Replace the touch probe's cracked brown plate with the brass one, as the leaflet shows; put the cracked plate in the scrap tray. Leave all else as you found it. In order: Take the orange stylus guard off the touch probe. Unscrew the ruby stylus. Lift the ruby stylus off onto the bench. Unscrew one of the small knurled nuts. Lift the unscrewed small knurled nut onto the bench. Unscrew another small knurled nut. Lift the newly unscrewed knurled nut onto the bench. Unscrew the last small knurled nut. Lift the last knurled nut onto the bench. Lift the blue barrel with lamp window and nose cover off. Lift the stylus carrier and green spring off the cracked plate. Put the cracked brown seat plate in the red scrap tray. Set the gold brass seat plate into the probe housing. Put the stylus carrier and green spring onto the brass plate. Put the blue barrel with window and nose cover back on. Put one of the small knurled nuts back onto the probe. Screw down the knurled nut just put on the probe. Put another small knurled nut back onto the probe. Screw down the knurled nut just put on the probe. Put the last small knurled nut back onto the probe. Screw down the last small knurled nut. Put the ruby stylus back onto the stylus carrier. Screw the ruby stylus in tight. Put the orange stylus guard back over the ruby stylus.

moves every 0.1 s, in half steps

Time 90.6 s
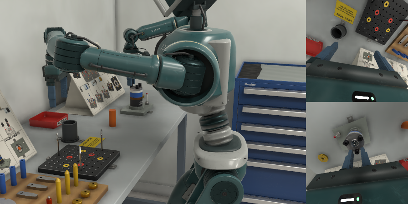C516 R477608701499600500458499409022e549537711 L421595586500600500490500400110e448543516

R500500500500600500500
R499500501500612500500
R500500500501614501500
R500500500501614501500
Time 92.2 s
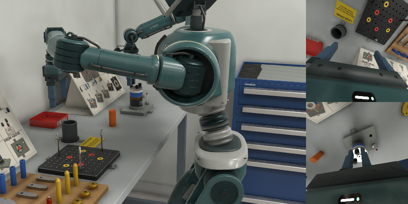C516 R477608701499600500553500585022e546525707 L421595586500600500490500400110e448543516

R500500500500612500500
R500500500500612500500
R501500501500612500500
R500498500500614500500
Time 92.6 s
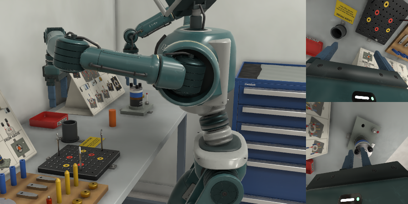C516 R477608701500600500598500519022e543519705 L421595586500600500490500400110e448543516

R500500500500614500500e482462479
R500500500500614500500
R500500500500612500500
R500500500500612500500
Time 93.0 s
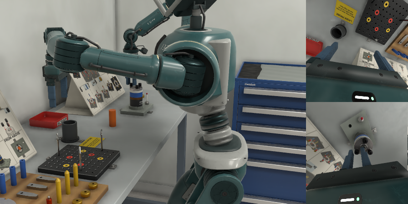C516 R477608701499600500580500440022e539512700 L421595586500600500490500400110e448543516

R501500499500588500500
R500500500500544500500
R500500500
hold
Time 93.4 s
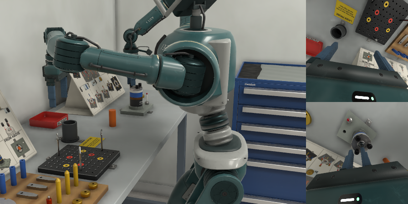C516 R477608701499600500550500414022e536508697 L421595586500600500490500400110e448543516

R500500500500500500500
hold
hold
R500500500500500500478
hold
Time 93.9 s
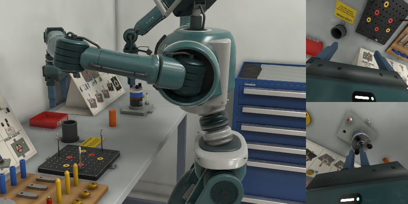C516 R476608701499600500550500414014e536508697 L421595586500600500490500400110e448543516

hold
hold
R501500499500474500500
R501500499500430500500
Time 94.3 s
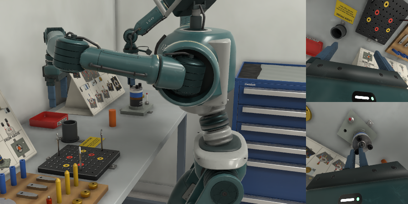C516 R476608701499600500562500421012e537508698 L421595586500600500490500400110e448543516

R501500499500400500500
R501500499500388500500
R501500499500386500500
R501500499500386500500
